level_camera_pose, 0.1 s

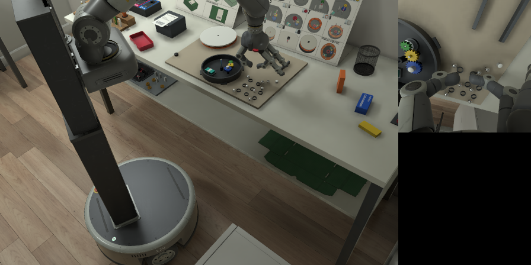R 156 931 1261, 1 100 -1, 92 -1 -40, 16, tips 0 -21 158, 30 124 157, 0 19 160, -30 125 157. Base. Camera 1847, -7 72 69, 100 9 0
R539733565501600499592499460016t500500500i500500500m500500500r500500500 B500500500

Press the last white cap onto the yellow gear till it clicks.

R550734561502600499588498452017r500499501
